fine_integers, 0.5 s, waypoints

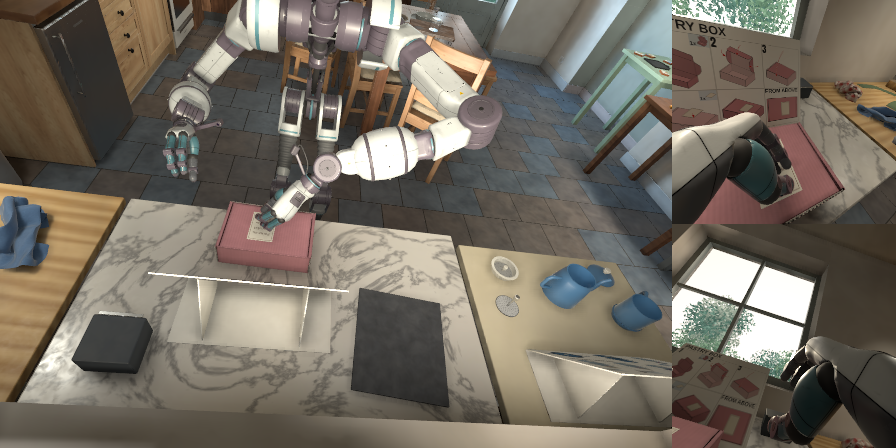R 584 -341 214, 81 24 -54, 57 -13 81, 60, tips 22 18 153, 30 98 154, 6 98 154. L 615 -120 110, -26 -61 -75, -97 20 17, 10, tips 21 -43 153, 29 -73 154, 6 -73 155. Base. Camera 1331 -30 917, -65 13 -75, 0 99 17
58399,-34086,21443,17045,17065,11655,6022,2151,1773,15281,2972,9843,15410,581,9826,15439,61482,-11975,10996,16190,-18598,4067,1039,2142,-4253,15305,2945,-7325,15434,613,-7339,15472,0,0,0

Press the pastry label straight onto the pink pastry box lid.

58386,-34079,21403,17049,17068,11650,6053,2161,1828,15282,2969,9864,15412,587,9813,15434,59978,-11922,10775,16187,-18590,4060,1112,2165,-4327,15276,2943,-7334,15435,562,-7393,15499,-7,0,1
